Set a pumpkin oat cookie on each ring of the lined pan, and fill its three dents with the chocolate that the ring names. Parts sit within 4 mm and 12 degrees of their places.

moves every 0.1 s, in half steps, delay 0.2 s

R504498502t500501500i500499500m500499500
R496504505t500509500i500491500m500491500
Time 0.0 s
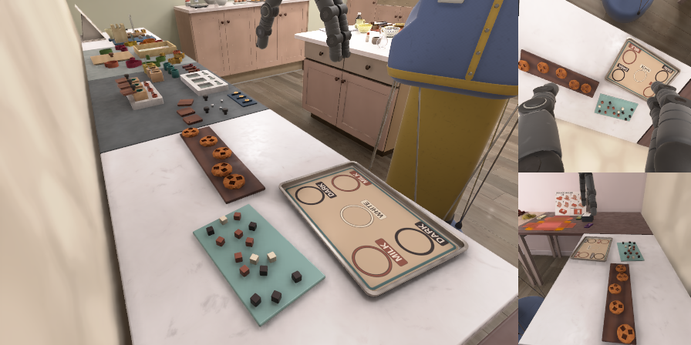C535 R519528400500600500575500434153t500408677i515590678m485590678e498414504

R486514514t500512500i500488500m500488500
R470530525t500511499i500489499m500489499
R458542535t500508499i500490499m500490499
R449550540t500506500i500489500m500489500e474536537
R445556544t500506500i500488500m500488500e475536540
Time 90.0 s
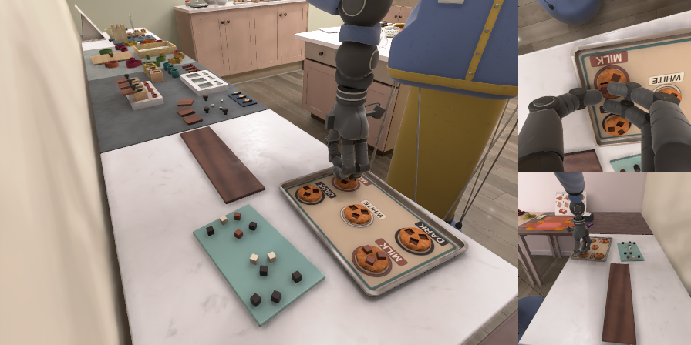C535 R546601392500600500520500402004t500485659i515513661m485509659e481474467

R502506501
R502504501
R502502501500502500500
hold
hold
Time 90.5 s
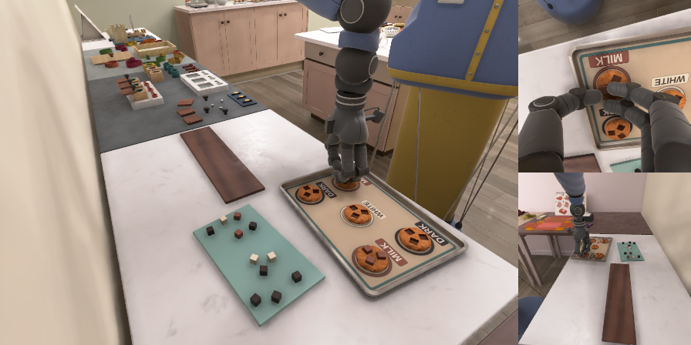C535 R546603392500600500519500402004t500485659i515513661m485509659e481476467

hold
Rt500502499i500497498
Rt500501500i500499500
Rt500499500i500501500m500501500
Rt500497500i500503500m500503500
Rt500496500i500504500m500504500
Rm500506501
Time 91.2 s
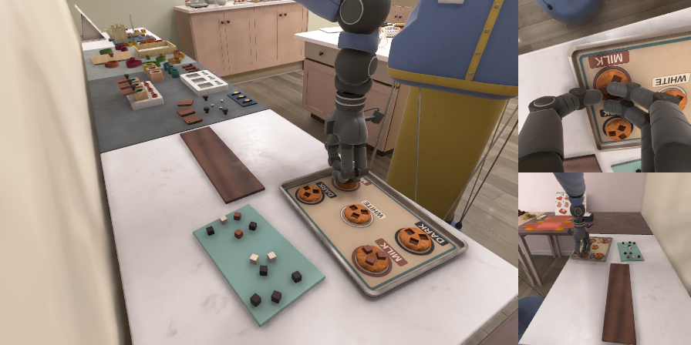C535 R546603392500600500519500402005t500485659i515513661m485509659e481476467

Rt500499499i500502499
Ri500500499
R503494499m500502500
R503486499499496502500
R501476498499492502500
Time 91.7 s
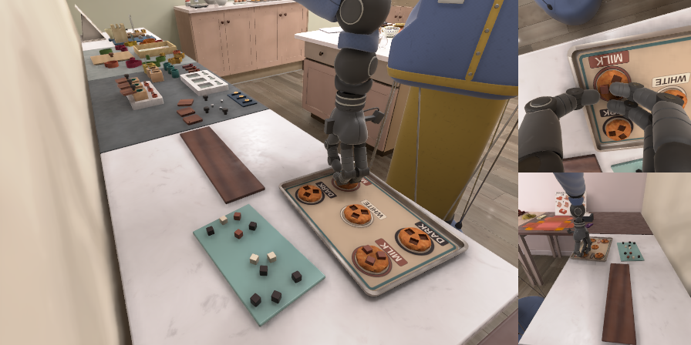C535 R546603392500600500519500402012t500481659i515517660m485515660e481476467

R492466493500488500500e500474511
R477462482500484500500
R454470466500484500500
R435482454502484501500
R423490445500484500500e503494497
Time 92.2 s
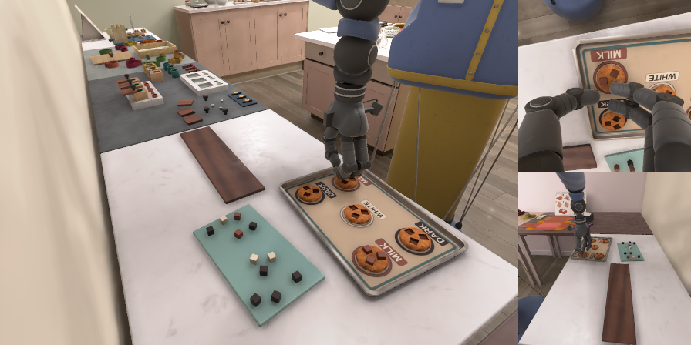C535 R542596390500600499529499404013t500482658i515517660m485516660e481470469

R418494441500484500500e502496494
R416496442499484502500e505498489
R416498442499484502500e508500481
R417498440499484502500
R417498440499484502500
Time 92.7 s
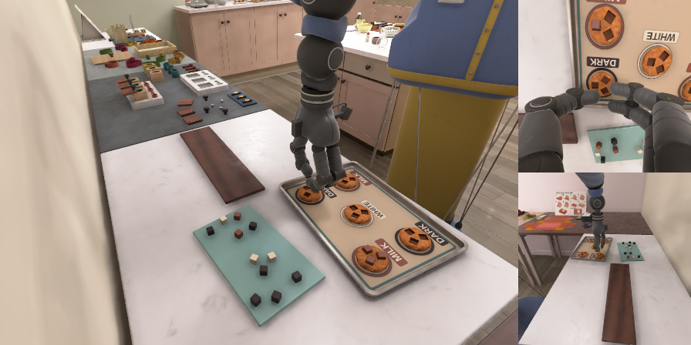C535 R523594376501600500541500409013t500482658i515517660m485516660e482469467

R417498440497484501500
R416498442497484501500e514502465
R416496442498484504500
R420496441498484504500
R432504450499484502500
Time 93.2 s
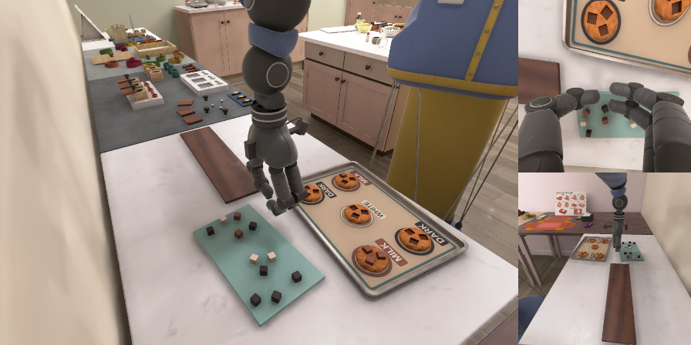C535 R499595359501600500555500417013t500482658i515517660m485516660e487469458

R445512460499484502500
R467516476498488504500
R486516488497490503500
R497510497
R500502500
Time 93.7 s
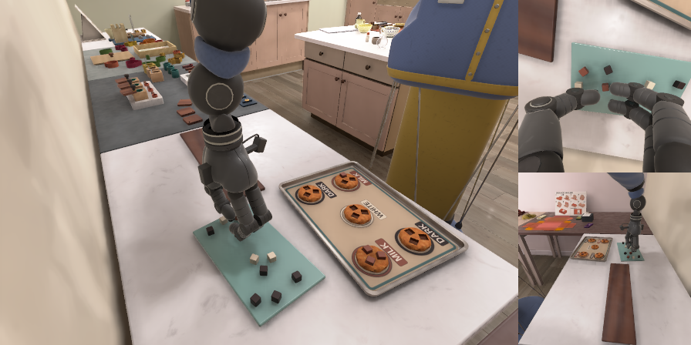C535 R484597348500600500566500424013t500482658i515517660m485516660e490472450

hold
hold
hold
R503506499
R503516497e506510485
R503520499e507512483
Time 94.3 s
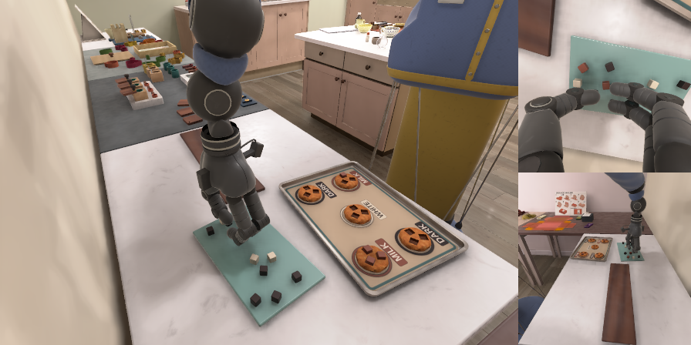C535 R484598348500600499567500426013t500482658i515517660m485516660e490473450

R503514499e503516488
R504508500500500500500
R504504502
hold
hold
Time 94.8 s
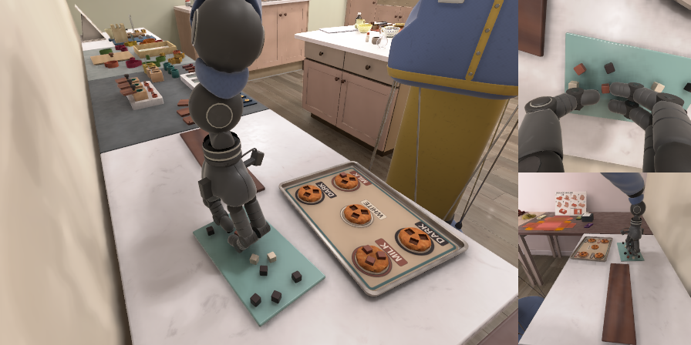C535 R484603347500600500567500426013t500482658i515517660m485516660e490474449

R503496499t500504500i500496500m500496500
Rt500505500i500495500m500495500
Rt500505500i500495500
Rt500504500i500495500m500495500
Rt500499499i500500499m500495500
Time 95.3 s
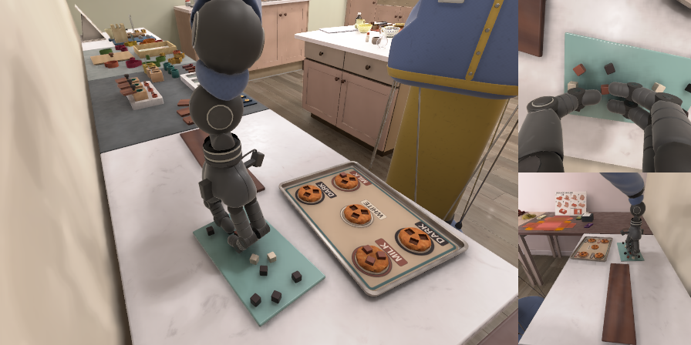C535 R484603347500600500567500426006t500485659i515514660m485513660e490475449

Rm500495500
Rt500502498i500497498m500500499
Rt500504499i500496499m500501499
Rt500504499
hold
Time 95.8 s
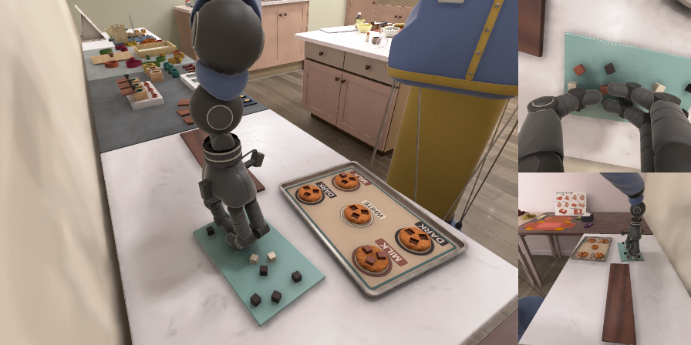C535 R484603347500600500567500426004t500485658i515513660m485508659e490475449

Ri500495498
hold
hold
R502488501
R502476501
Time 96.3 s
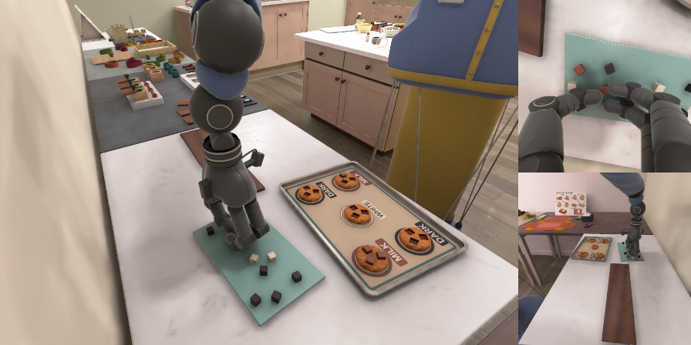C535 R484603347500600500567500426004t500485659i515514661m485509659e490475449

R506460502
R512452507
R535454521
R561466536e491478527
R581478546e490480530
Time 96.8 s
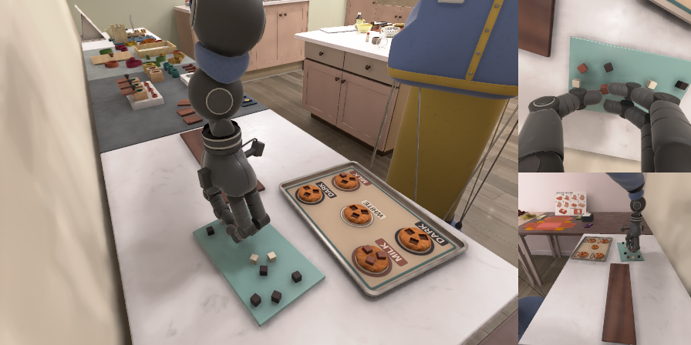C535 R485596348500600499567500426004t500485659i515514661m485509659e489469452

R591490552
R595496554
R595500554503498499500
R595498554e492498519
R595498554e493496517
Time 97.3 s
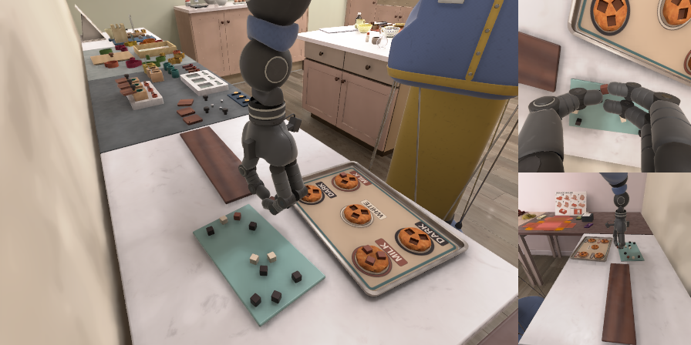C535 R506592361499600499567500426004t500485659i515514661m485509659e486466461

R594498556e494500515
R594500556e493506512
R595500554e495504507
R591500552e497506501
R581510546e500510494
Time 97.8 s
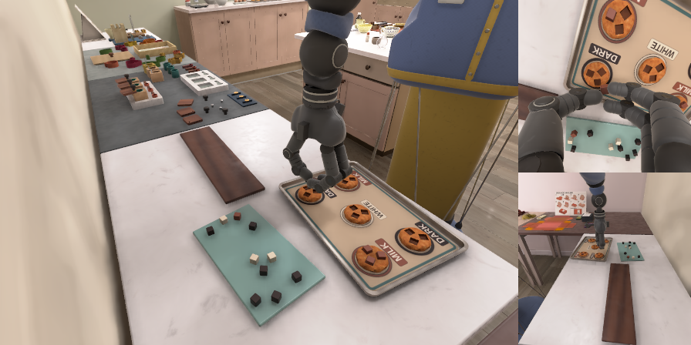C535 R530592376499600499567500426004t500485659i515514661m485509659e485465464

R563520537e499516493
R541526521
R520524510
R507514503
hold
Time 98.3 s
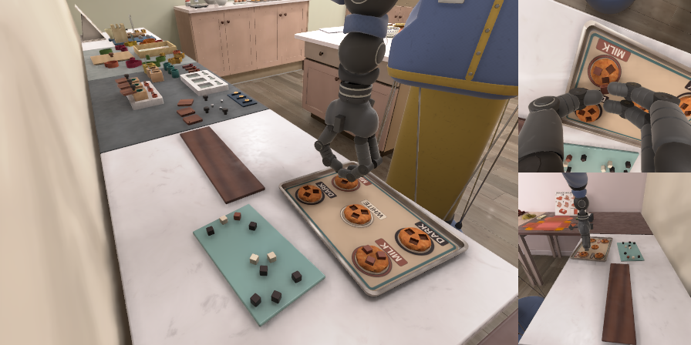C535 R545596385499600500567500426004t500485659i515514661m485509659e485467462

hold
R502498501
hold
R502504501500502500500
R502508501500504500500
R502510501500504500500
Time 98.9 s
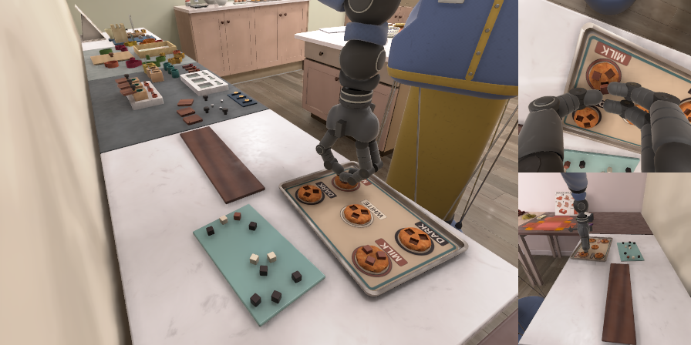C535 R546598385500600500567500426004t500485659i515514661m485509659e485469462

R503508499
R503508499
R502508501
R502506501
R502504501
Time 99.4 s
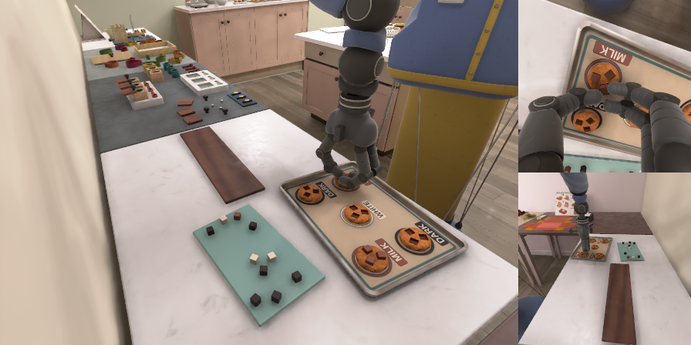C535 R546602385500600500566500425004t500485659i515514661m485509659e484471461

R502502501
R502500501500502500500
hold
hold
Rt500502499i500496498
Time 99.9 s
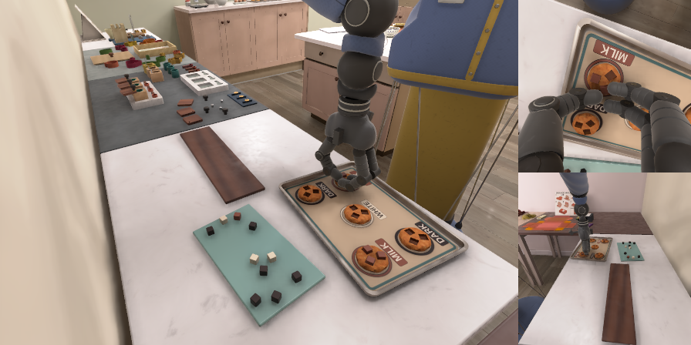C535 R545603385500600500565500424004t500485659i515514661m485509659e484472461

Rt500501500i500499500
Rt500499500i500501500m500501500
Rt500497500i500503500m500503500
Rt500496500i500504500m500504500
Rm500506501
